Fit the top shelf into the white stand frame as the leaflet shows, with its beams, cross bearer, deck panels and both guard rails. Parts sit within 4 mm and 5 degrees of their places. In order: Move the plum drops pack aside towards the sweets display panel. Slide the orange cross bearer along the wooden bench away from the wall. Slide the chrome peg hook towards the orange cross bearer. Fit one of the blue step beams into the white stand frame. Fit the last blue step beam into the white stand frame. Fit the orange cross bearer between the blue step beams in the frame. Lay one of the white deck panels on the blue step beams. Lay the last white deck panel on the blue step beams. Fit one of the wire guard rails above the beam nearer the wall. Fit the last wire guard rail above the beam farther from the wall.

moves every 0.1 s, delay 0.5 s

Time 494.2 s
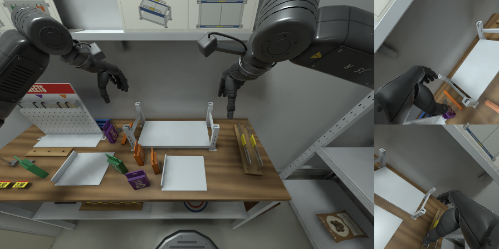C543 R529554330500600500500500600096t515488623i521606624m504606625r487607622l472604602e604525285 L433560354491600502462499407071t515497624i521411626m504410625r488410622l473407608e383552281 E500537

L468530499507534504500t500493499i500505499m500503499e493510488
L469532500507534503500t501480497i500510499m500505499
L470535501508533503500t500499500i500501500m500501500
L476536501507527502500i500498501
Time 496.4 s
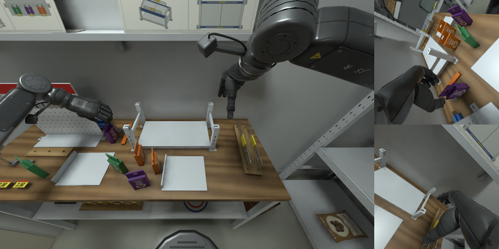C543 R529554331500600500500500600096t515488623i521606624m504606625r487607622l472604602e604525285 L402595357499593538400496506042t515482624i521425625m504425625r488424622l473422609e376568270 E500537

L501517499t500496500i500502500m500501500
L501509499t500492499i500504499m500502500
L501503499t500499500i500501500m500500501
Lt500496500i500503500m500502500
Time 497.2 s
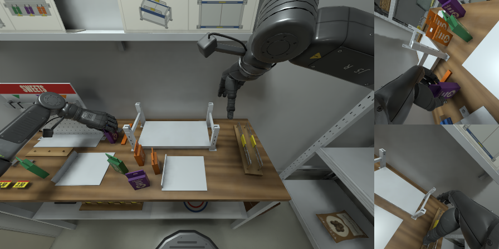C543 R529554330500600500500500600096t515488623i521606624m504606625r487607622l472604602e604525285 L402612357499593538400496506034t515476624i521428625m504426625r488427622l472425609e376574268 E500537

Lt500496500i500505500m500504500r500505500l500505500
Lt500496500i500505500m500505500r500505500l500505500
Lt500496500i500506500m500505500r500505500l500505500
Lt500499500i500501500m500505500r500505500l500505500
Lt500501500m500505500r500505500l500505500
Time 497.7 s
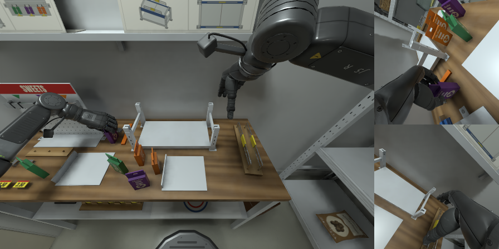C543 R529554331500600500500500600096t515488623i521606624m504606625r487607622l472604602e604525285 L402612357499593538400496506031t515476624i521430625m504430625r488430622l472428609e376574268 E500537

Lm500505500r500505500l500505500
Lt500495499i500504499m500500499r500504500l500504500
Lt501489497i500506498
Lt501485496i500508498m500500499
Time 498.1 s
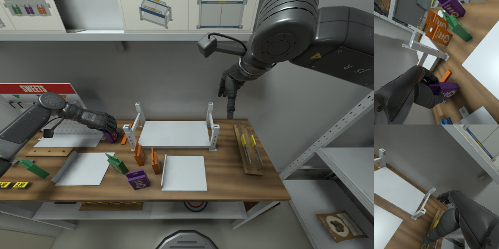C543 R529554331500600500500500600096t515488623i521606624m504606625r487607622l472604602e604525285 L402612357499593538400496506020t515471625i521436626m504436625r488436622l472434609e376574268 E500537

L501498499499500500500m500502499r500502499
L501494499t500488497r500503499
L501489499e499493501
L501486499
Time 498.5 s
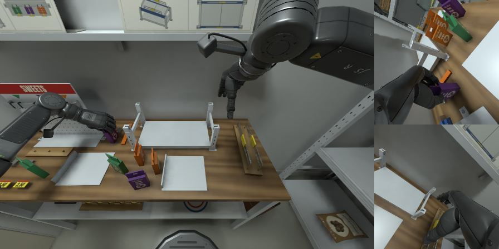C543 R529554331500600500500500600096t515488623i521606624m504606625r487607622l472604602e604525285 L402612357499593538400496506020t515473625i521437626m504439626r488442622l472440609e376574268 E500537

L501485499
hold
L501495499
hold
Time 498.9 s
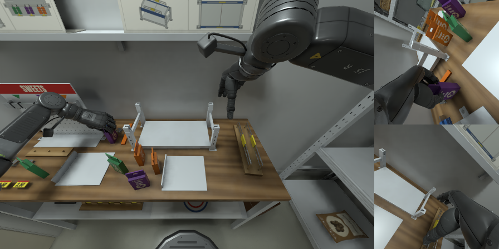C543 R529554331500600500500500600096t515488623i521606624m504606625r487607622l472604602e604525285 L402611357499593537400496506018t516471624i521437626m504438625r487442622l472441609e377574269 E500537

hold
L496499494
L490500487501501500500
L486503479501503500500
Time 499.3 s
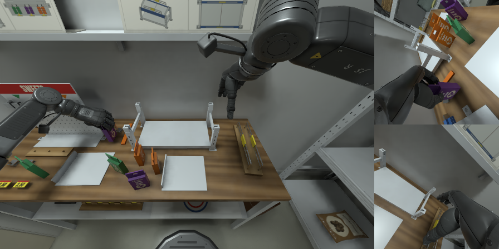C543 R529554330500600500500500600096t515488623i521606624m504606625r487607622l472604602e604525285 L402607357499593537400496506018t516471624i521437626m504439625r487442622l472441609e376572269 E500537

L486505476501504500500
L491507483
L497508492
L502507498
L502503500
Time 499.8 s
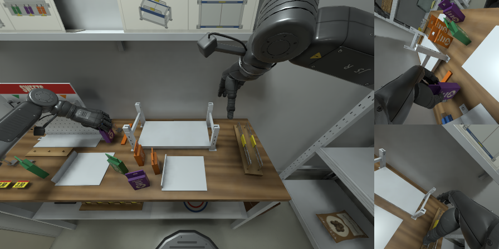C543 R529554330500600500500500600096t515488623i521606624m504606625r487607622l472604602e604525285 L399607354499593538400496507018t516471624i521437626m504439625r487442622l472441609e375572266 E500537

L501500499
hold
Lt499488497r501504498
hold
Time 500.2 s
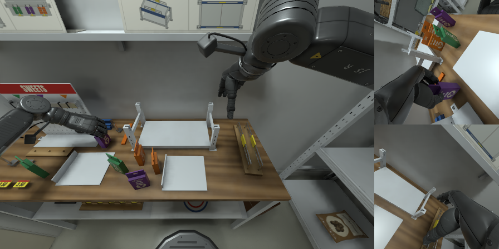C543 R529554331500600500500500600096t515488623i521606624m504606625r487607622l472604602e604525286 L396611349500592538401496510018t516471624i521437626m504439625r487442622l472441609e372572261 E500537

hold
Lt499494499i500504499m500501500r500501500
Lt500499500i500499500m500499500r500500501
Lt500501500r500499500l500499500
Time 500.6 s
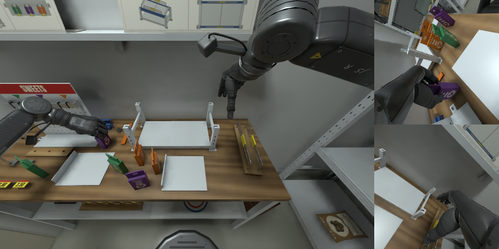C543 R529554331500600500500500600096t515488623i521606624m504606625r487607622l472604602e604525285 L396612348500592538401496510018t516471624i521437626m504439625r487442622l472441609e371572260 E500537

Lt500501500i500498500m500498500r500498500l500498500
Lt500502500i500498500m500497500r500497499l500497500
Lt500502500i500497500m500497500r500497500l500496500
Lt500507500i500491500m500491501r500491500l500488500
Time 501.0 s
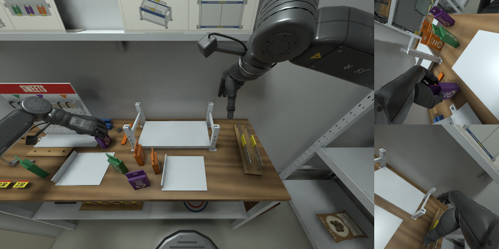C543 R529554331500600500500500600096t515488623i521606624m504606625r487607622l472604602e604525285 L396612348500592538401496510019t515472625i521438626m504439625r488442622l472441609e371572260 E500537

Lt500508500i500490500m500490501r500485500l500487501
Ll500488500
Lm500496500l500493500
hold
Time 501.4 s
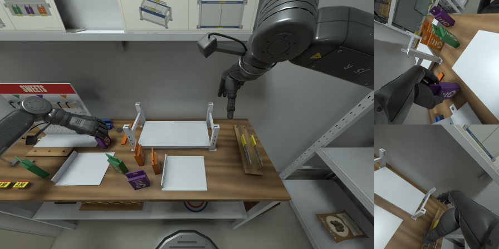C543 R529554331500600500500500600096t515488623i521606624m504606625r487607622l472604602e604525285 L396612349500592538401496510023t516473625i521435626m504436625r487439622l472439609e371572260 E500537

hold
hold
hold
L501495499
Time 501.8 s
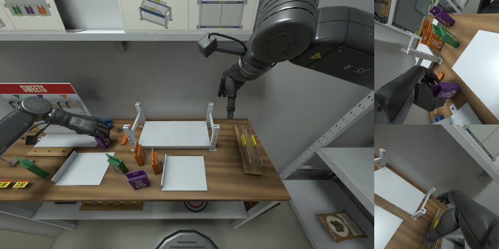C543 R529554331500600500500500600096t515488623i521606624m504606625r487607622l472604602e604525285 L396612349500592538401496510040t515481625i521425626m504426626r487426622l472426610e371572260 E500537

L501488499l501500500
L501477499
L501466499
L507461505498499500500t500496500i499502500m500501500r500503500l500503500
L516461516496497501500t500491498i499504499m500502499
L529475524494495502500t500497500i500502500m500501500r500503500
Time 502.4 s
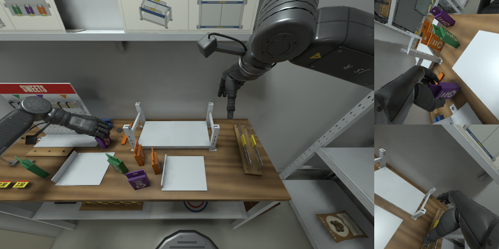C543 R529554331500600500500500600096t515488623i521606624m504606625r487607622l472604602e604525285 L396611348500592538401496510042t515482625i521424626m504425625r487424622l472422609e371572260 E500537

L539495525495495502500i500501500m500502500e519497531
L539519524495496501500
L532536524496497501500t500501500i500501500
L521545522497497501500
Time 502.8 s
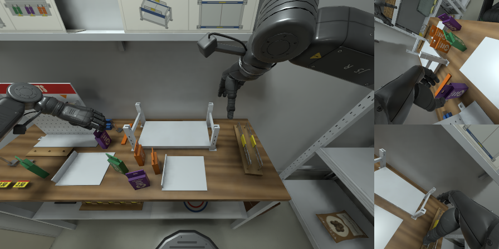C543 R529554331500600500500500600096t515488623i521606624m504606625r487607622l472604602e604525286 L397598350500593537400497509040t516480625i521425626m504425625r487425622l473424609e372569263 E500537

L513546518
L507535512500499500500
L503516505
hold
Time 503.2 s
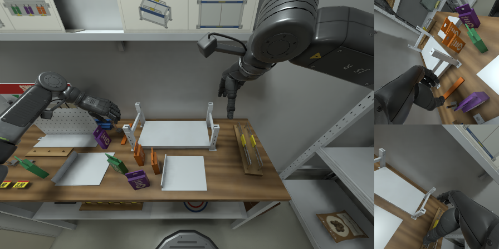C543 R529554331500600500500500600096t515488623i521606624m504606625r487607622l472604602e604525285 L411599360496596529400495503036t515478625i521427626m504428625r488427622l473425609e379568275 E500537

hold
hold
L500502499
L500507499
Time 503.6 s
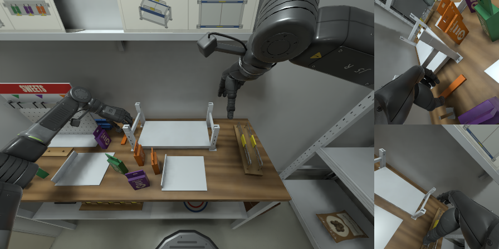C543 R529554330500600500500500600096t515488623i521606624m504606625r487607622l472604602e604525285 L416616367495596526400494501036t515478624i521428625m504428625r488427622l473425609e387575282 E500537

L500514499500499500500
L501520499t500497500i500503500m500503500r500503500l500502500
L501522499i500502500m500501500l500503500
L501520500t500491498i500505499m500502499
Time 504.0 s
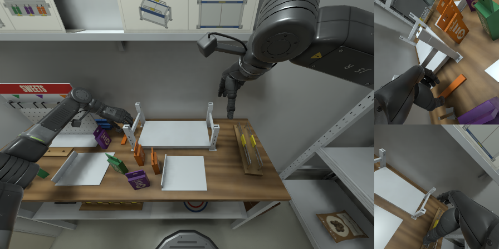C543 R529554330500600500500500600096t515488623i521606624m504606625r487607622l472604602e604525285 L416616367495596527400494501036t515478624i521428625m504428625r488427622l473425609e387575282 E500537

L500514500t500498500i500502500m500501500
L500508499500500500500t500501500i501500500
Li500498501
hold
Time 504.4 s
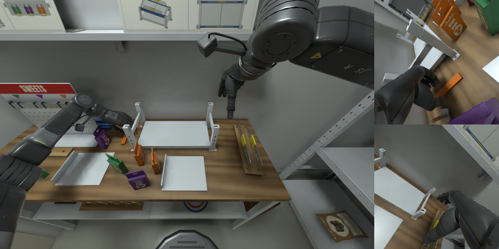C543 R529554330500600500500500600096t515488623i521606624m504606625r487607622l472604602e604525285 L415623367495596527400494500033t515477624i521429626m504429625r488429622l472426609e388577282 E500537

hold
L500503499t500496500i500504500m500505500r500505500l500505500
Le499498501
L500503499i501504500m500505500r500506500l500505500
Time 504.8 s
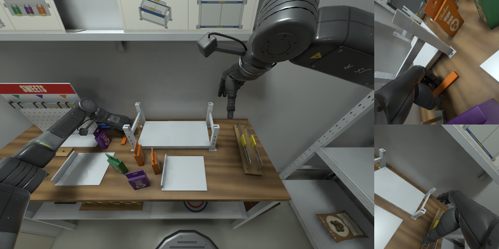C543 R529554330500600500500500600096t515488623i521606624m504606625r487607622l472604602e604525285 L415627367495596527400495500028t515474624i521433625m504430625r488430622l472428609e389580282 E500537

Lt500497500i501504500m500505500r500506500l500506500
Lt500497500i500505500m500505500r500506500l500506500
Lt500496500i500505500m500505500r500506500l500506500
Lt500501500i500506500m500503500r500506500l500506500
Lt500498499i500503499m500501499r500503500l500504500
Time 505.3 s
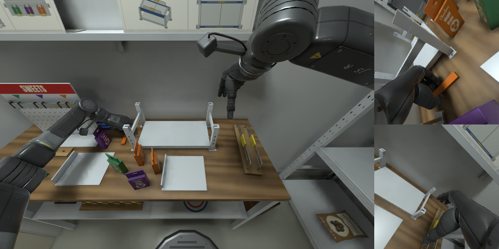C543 R529554331500600500500500600096t515488623i521606624m504606625r487607622l472604602e604525286 L416627367495596527400495500022t515472624i520435625m504435625r488435622l472432610e388580282 E500537

Lt500491498i500505498m500502499
Lt501484495i500508497m500503498
Lt501483495i500509497m500504498
Li500510497m500505498r500501500
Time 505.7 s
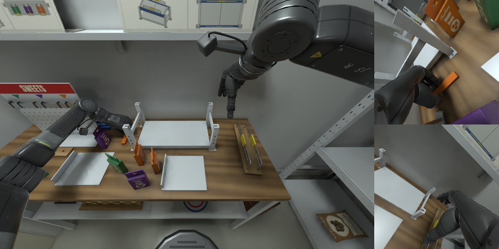C543 R529554331500600500500500600096t515488623i521606624m504606625r487607622l472604602e604525286 L416627367496596527400495500017t515470624i521437626m504439626r487442622l472439610e388579282 E500537

hold
hold
L499503493
L499503487
L500503478499501501500
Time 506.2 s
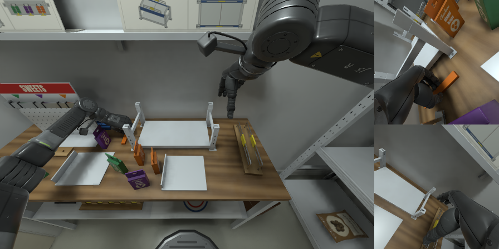C543 R529554330500600500500500600096t515488623i521606624m504606625r487607622l472604602e604525286 L416627367495596527400495500014t515468624i521438625m504440625r487445622l472443610e388579282 E500537

L501502470
L501502466499502500500
L501502465
L502502466
L502502467499501501500
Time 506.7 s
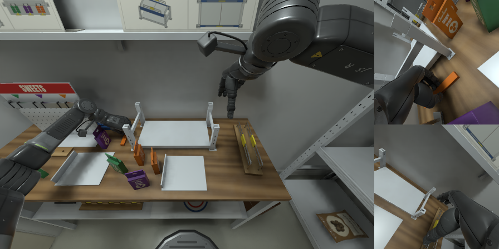C543 R529554330500600500500500600096t515488623i521606624m504606625r487607622l472604602e604525285 L416627364495596527400495500014t515468624i521439625m504440625r488445622l472443610e387579280 E500537

L502502473t503484495
L501502480499501500500
L501502489
hold
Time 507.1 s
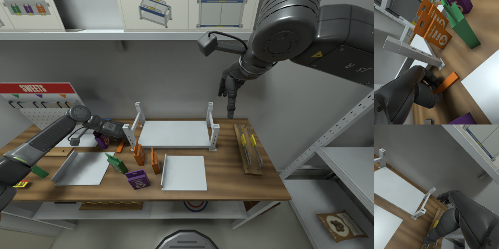C543 R529554330500600500500500600096t515488623i521606624m504606625r487607622l472604602e604525285 L416627352496596527400495502014t514468624i521439625m504440625r488445622l472443610e379580270 E500537

hold
hold
Lt501492498i500504499m500503499
Lt500501500i500501500m500501500
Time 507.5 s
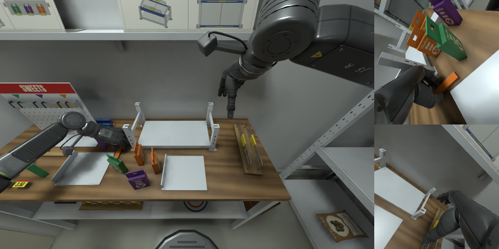C543 R529554330500600500500500600096t515488623i521606624m504606625r487607622l472604602e604525286 L417627344496596527400495502014t515468624i521439625m504440625r488445622l472443610e374579261 E500537

Li500499500m500499500r500499500l500499500
Lt500501500i500498500m500498500r500498500l500498500
Lt500501500i500497500m500497500r500497500l500497500
Lt500502500i500496500m500497500r500496500l500496500
Lt501508500i500488501m500491500r500489500l501491500
Lt501508500i501487501m500491500l501490500
Lt501505500i501485501r500491500l501491500
